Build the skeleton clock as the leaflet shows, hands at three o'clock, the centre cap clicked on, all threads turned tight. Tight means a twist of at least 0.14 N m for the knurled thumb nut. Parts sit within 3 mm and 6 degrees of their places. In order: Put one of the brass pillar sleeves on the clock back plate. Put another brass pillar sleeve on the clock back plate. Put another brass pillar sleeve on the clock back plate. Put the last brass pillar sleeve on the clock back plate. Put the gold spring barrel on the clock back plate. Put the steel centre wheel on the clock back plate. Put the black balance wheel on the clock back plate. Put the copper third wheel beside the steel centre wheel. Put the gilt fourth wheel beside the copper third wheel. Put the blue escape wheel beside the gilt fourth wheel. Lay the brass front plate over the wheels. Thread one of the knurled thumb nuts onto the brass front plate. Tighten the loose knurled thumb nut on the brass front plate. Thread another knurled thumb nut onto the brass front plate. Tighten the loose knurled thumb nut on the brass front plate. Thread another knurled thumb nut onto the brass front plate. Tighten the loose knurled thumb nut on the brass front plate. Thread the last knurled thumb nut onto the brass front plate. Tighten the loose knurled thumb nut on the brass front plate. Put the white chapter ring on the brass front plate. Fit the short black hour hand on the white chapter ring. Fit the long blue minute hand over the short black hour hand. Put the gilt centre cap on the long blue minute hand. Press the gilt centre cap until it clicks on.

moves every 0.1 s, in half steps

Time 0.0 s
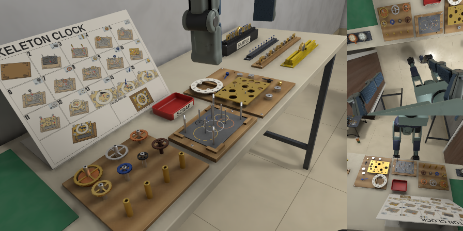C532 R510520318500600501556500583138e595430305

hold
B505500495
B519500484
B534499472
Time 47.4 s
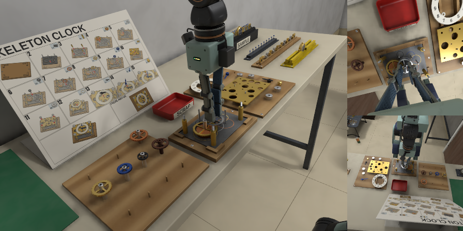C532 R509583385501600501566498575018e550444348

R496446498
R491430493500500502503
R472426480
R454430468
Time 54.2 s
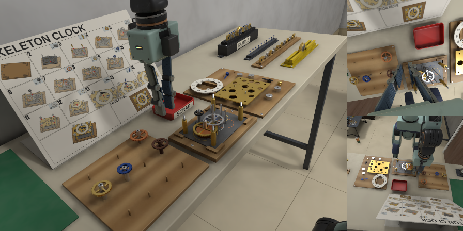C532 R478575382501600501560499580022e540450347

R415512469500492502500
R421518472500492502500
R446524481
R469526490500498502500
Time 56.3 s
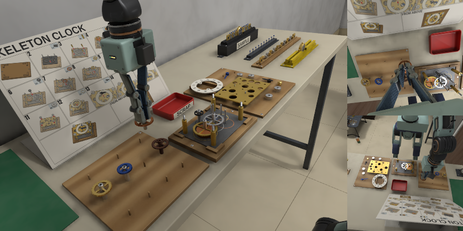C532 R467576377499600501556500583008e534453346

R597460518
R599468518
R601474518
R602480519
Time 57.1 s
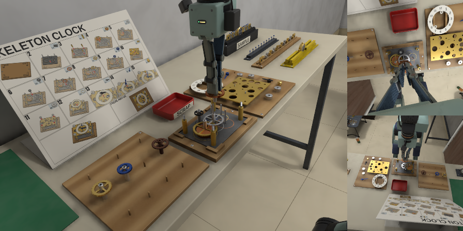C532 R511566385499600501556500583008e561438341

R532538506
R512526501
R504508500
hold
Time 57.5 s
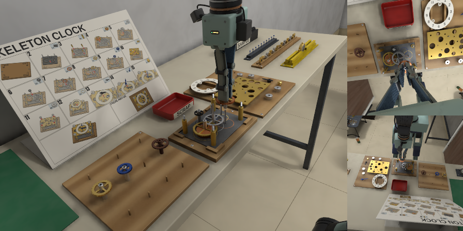C532 R517572387500600501556500583008e561439344

hold
R498502500500500498500
R498506502
R498508502
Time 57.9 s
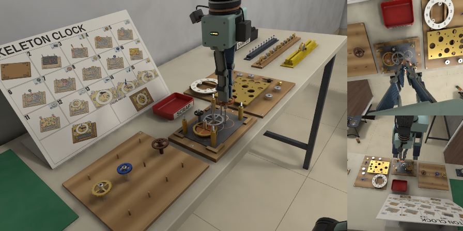C532 R517573387501600501556499583008e560439344

R500510500
R500518500
R500528500
R500534500
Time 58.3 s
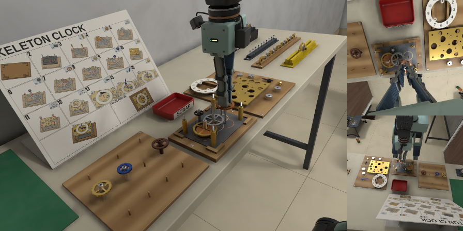C532 R517576387501600501556499583008e558440346

R500534498
R500528500
R500522500
R500510500
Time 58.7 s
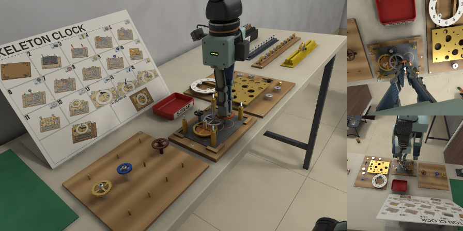C532 R517583387501600501556499583008e554443349

hold
R500500500
hold
R500500500500500500509
hold
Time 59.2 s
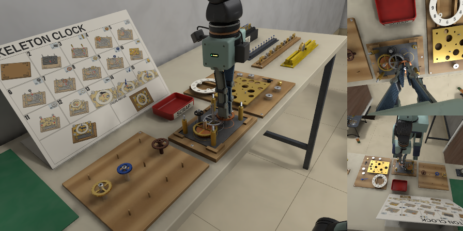C532 R517584387501600501556499583009e554443350

hold
hold
R500498500
R500488500500498500500
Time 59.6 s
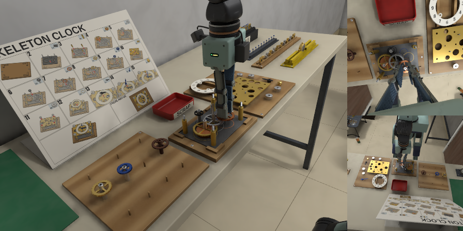C532 R517583387501600501555499583017e554443349

R498474500500498500503
R493450495
R483430488
R463426471500502500500
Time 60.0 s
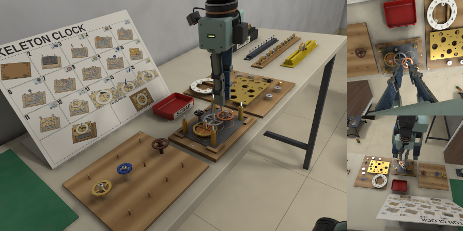C532 R515573386500600501555499584020e559439344

R443434457500504500500
R426454443498504500500
R417474437498504500500
R413490435500504500500
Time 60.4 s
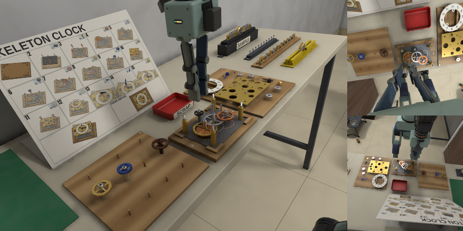C532 R500562374500600501557499582020e558437337

R412500431500506500500
R416512431500506500500
R415518435500504502500
R414522433498504502500
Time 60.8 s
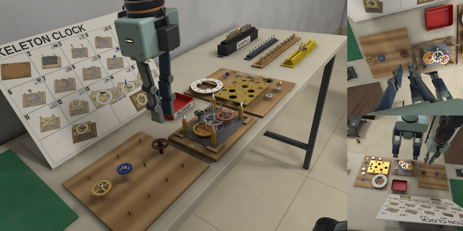C532 R481564359501600501561499579020e547442334

R415526435498506502500
R417532435500506502500
R417536435500504502500
R419540438500504502500
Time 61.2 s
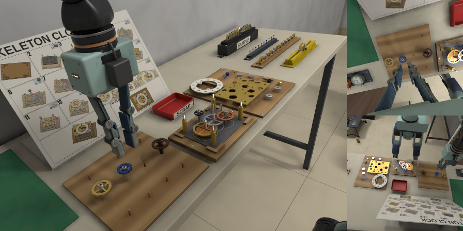C532 R463571344501600500564499577020e533450331

R426542445500504502500
R445540457500504502500
R467534474
R485520490
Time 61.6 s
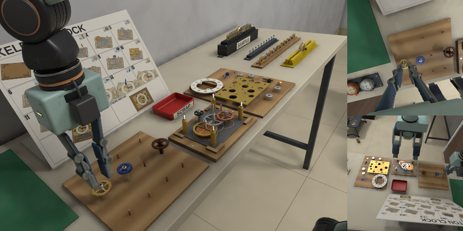C532 R450580334501600500566499575020e522459328

hold
hold
R500500500
R500504500
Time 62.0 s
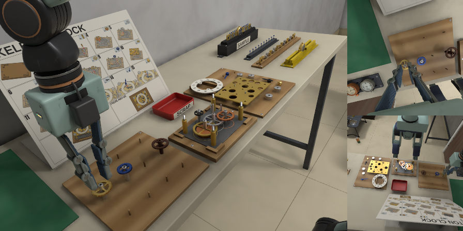C532 R450580334500600500566500575020e521460328

R500516500
R500526500
R500520500
R500508500
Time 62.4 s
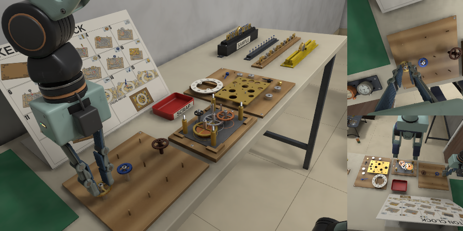C532 R450584334500600500566500575020e520462328

hold
R500500500500500502487
hold
hold
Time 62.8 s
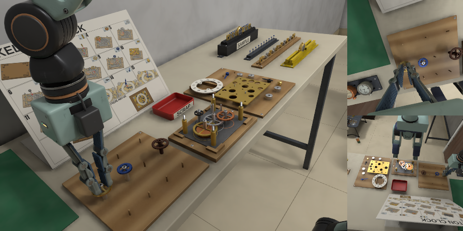C532 R450584334499600500566501575008e520461328

hold
hold
hold
R500496500500500500497
R500476500
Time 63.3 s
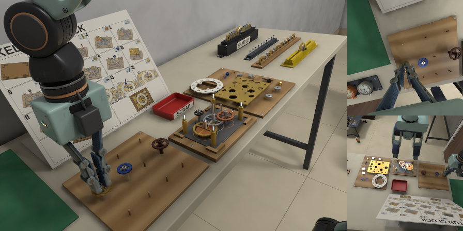C532 R450584334499600500566500575008e520461328

R503456504
R523450523
R551456545
R565464560
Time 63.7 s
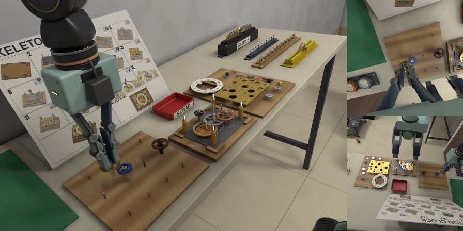C532 R457573341499600500566501575008e527454330

R573470565
R575476566500500498500
R576478568
R574482568
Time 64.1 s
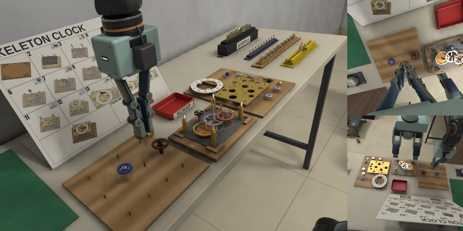C532 R473568355499600500566501575008e540446334

R576482568
R576484568
R574486568
R574490568
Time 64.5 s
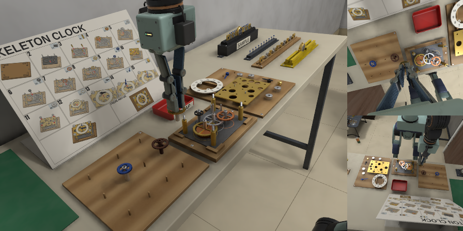C532 R488565369499600500566500575008e550441338

R576492568
R576496568
R576502568
R575512566
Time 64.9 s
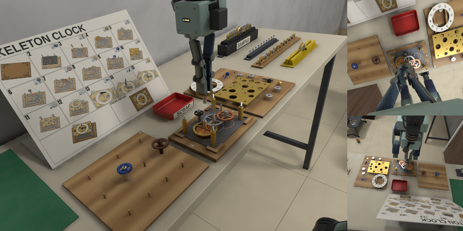C532 R507565386499600500566500575008e558439341

R565520560
R543528542
R526534521
R511522507
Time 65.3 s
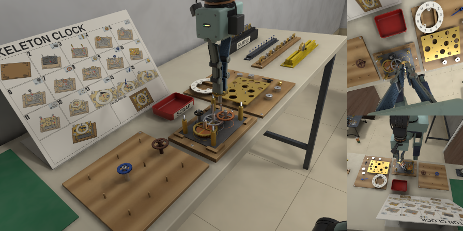C532 R516571393500600500566500575008e559440346

hold
R500500500
hold
hold
R500502500
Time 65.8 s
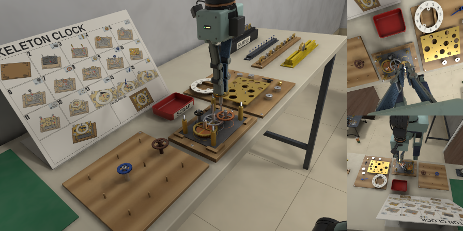C532 R516571394500600501566500575008e559440347

R500504500
R500508500
R500512500
R500520500
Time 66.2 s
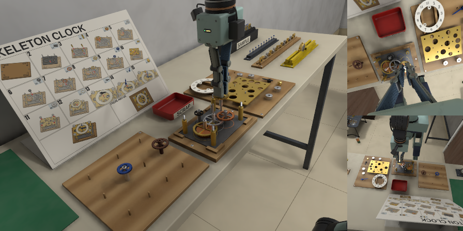C532 R516574394500600501566500575008e558441348

R500526500
R500532500
R500534500
R498528500
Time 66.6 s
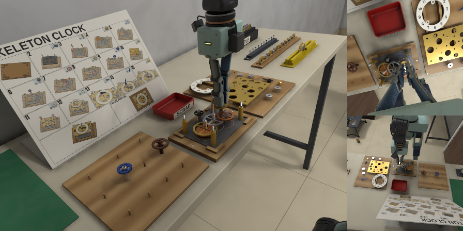C532 R516580394500600500566500575008e555444351

R500522500
R500510500
hold
R500500500
hold
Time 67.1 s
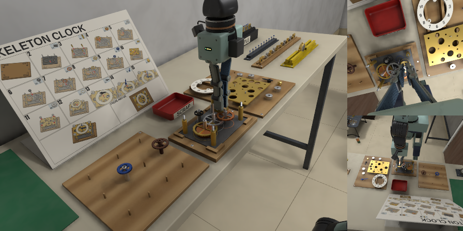C532 R516583394500600501566500575008e554445352

R500500500500500498508
hold
hold
hold
R500498500
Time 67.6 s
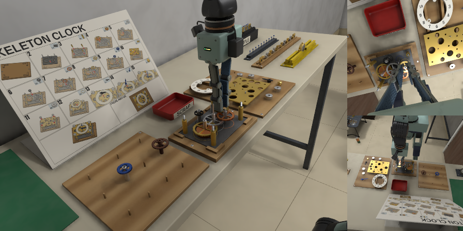C532 R516583394501600501566499575016e553445352

R500488500
R498474500500498502523
R493450495500494502500
R482430486500490500500
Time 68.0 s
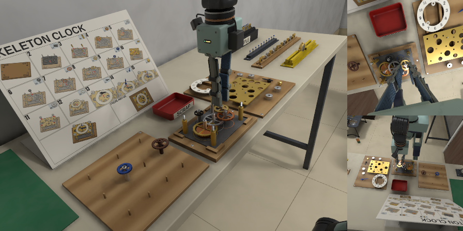C532 R515579393500600501565500576021e556442349

R460428467500476500500
R442440451500462498500
R429462439500454498500
R418482431500450500500
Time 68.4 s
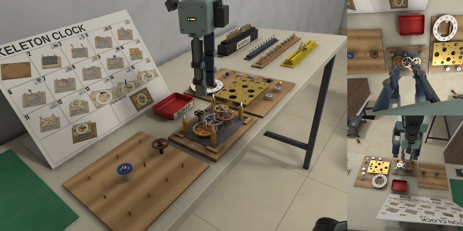C532 R506564385500600501547499588039e558439342

R414500429498446500500
R416512427498446500500
R418520429500446500500
R420524430500448502500
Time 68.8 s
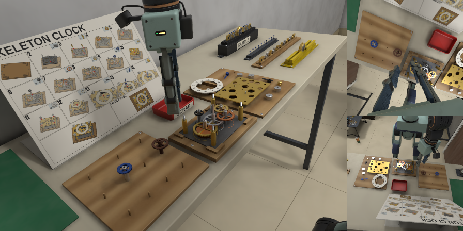C532 R485565367501600501503499600039e549442341

R420530432498448502500
R421534434498450502500
R423540434500452502500
R427544437500454502500
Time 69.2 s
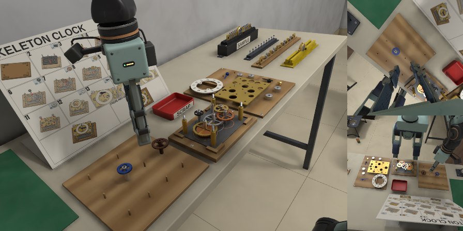C532 R467573352500600501465500594039e537450341

R447544455500466502500
R469536474500478502500
R485520488
R494506497500498502500
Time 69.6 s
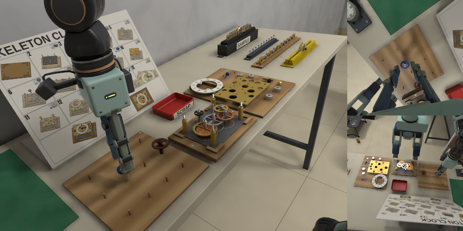C532 R459580345500600501448499585039e529457341

hold
hold
hold
R502516500
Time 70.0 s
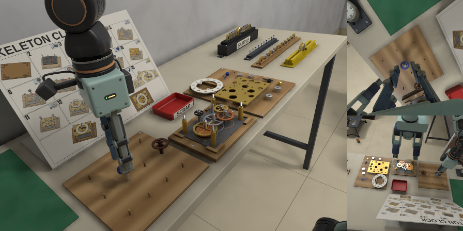C532 R459580345500600501448499585039e529457341

R500530500500500500484
R500522500
R500506500
hold
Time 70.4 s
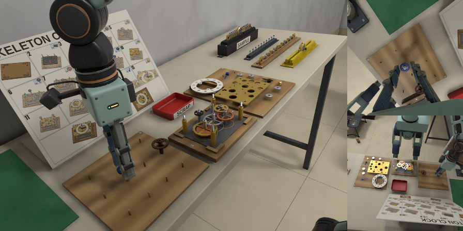C532 R459585345500600500448499585039e527458342

hold
hold
hold
hold
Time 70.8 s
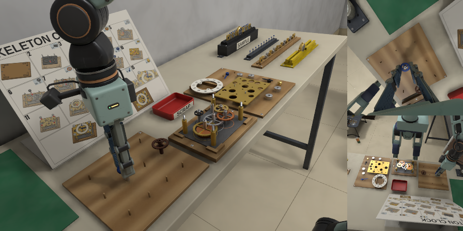C532 R459584345500600501448499585027e527458342

R500496500500500500494
R500476500
R503456504
R525452525
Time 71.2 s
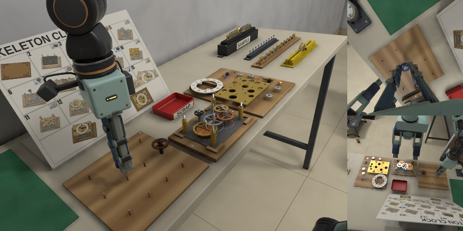C532 R459579345499600501448499585027e529456341

R548460548
R565468562
R572474569
R574480572
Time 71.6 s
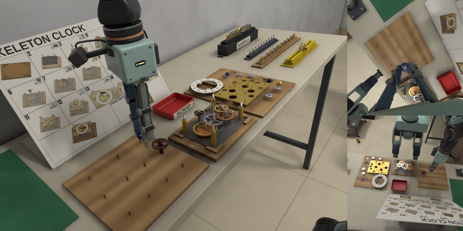C532 R472572358499600501448499585027e541448345

R574484572
R574488572
R576488572
R574490572
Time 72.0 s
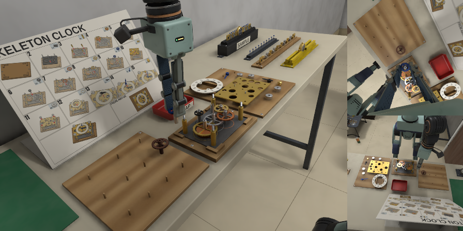C532 R489569374499600500448499585027e553443348

R574494574
R574500574
R570504567
R554512551
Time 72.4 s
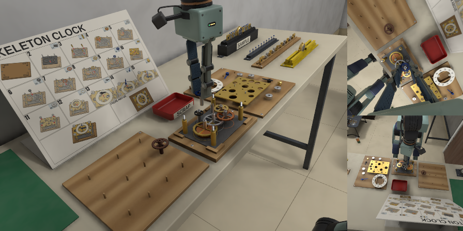C532 R505569390500600500448499585027e561442352

R532520532
R514516516
hold
hold
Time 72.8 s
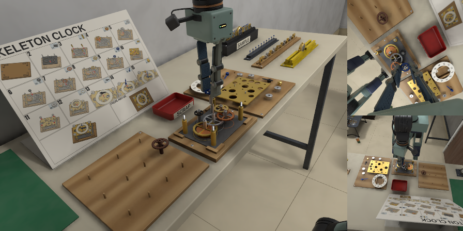C532 R509571394500600501448499585027e562443355

hold
R500502498
R500506498502502498500
R500508500
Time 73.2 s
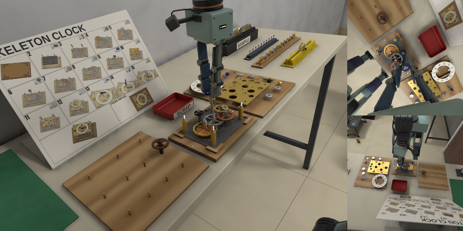C532 R509572394500600501448499586027e561443354

R500510500
R500518500
R500528500
R500534500
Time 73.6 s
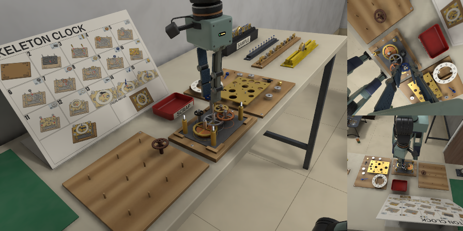C532 R509576394501600502449499586027e559444356

R500532500
R500526500
R500520500
R500512500
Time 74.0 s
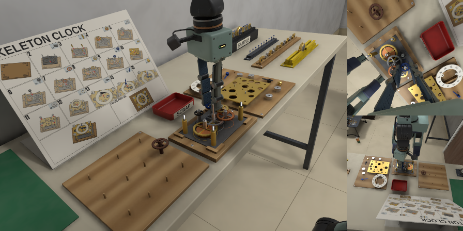C532 R509582394501600502449499586027e557447359

hold
hold
hold
R500500500500500500510
R500500500500500500507
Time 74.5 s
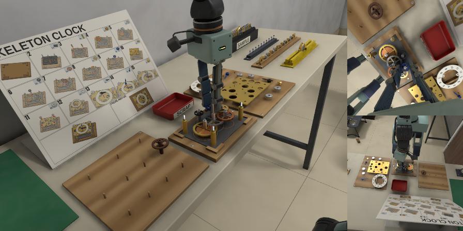C532 R509583394501600502449499586027e557447359

hold
hold
R500498500
R500488500498500502500
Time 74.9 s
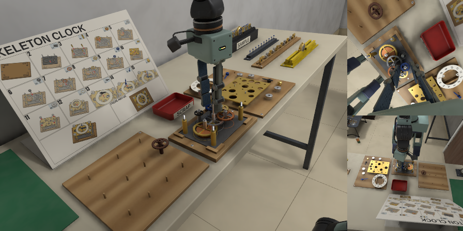C532 R509582394501600502449499586034e557447359

R502476502498498502540
R516462520500494500540
R534458538500492500540
R549472558500488500540
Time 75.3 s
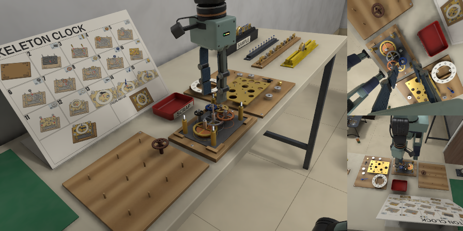C532 R513575398500600501446499584054e562444358

R560494572500484500540
R565512576498482500540
R565520575500484500536
R565526575502484500500
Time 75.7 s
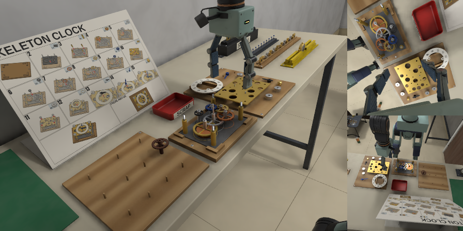C532 R525576413500600500436500577103e569447365

R562530572500484500500
R560536572500484500500
R555540563502486500500
R539540543502490500500
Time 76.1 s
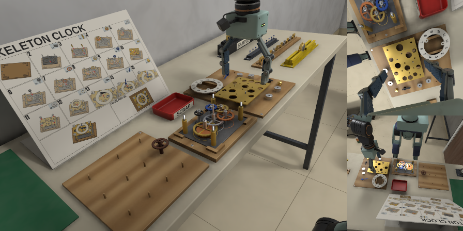C532 R540584430500600500427500568118e576454376

R521536525
R507522509
R502506502502500498500
hold
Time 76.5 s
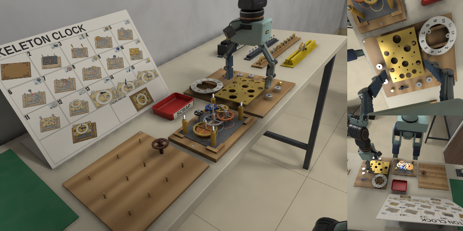C532 R543589433500600500425500567118e576457380

hold
R498516502
R498528502500498500500
R500522500
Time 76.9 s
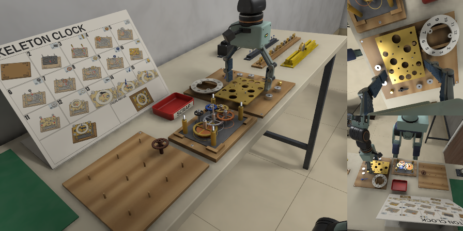C532 R543592434500600501425500566118e575459381

R500506500
hold
R500500500500500500460
R500500500500500500460
